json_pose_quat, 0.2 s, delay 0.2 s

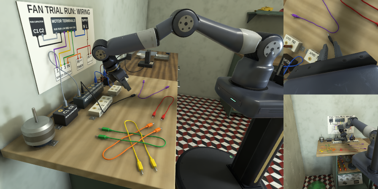R 626 -85 61, -49 -24 -84, -45 89 0, 22. Base. Camera 649 649 388, -12 -89 -44, -99 10 6
{"arm": {"position": [0.626, -0.085, 0.061], "rotation": [0.277, 0.220, -0.933, 0.065], "gripper": 0.022}, "base": [0.000, 0.000, 0.000]}

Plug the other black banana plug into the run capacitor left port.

{"arm": {"position": [0.620, -0.088, 0.056], "rotation": [0.289, 0.235, -0.925, 0.074], "gripper": 0.019}}
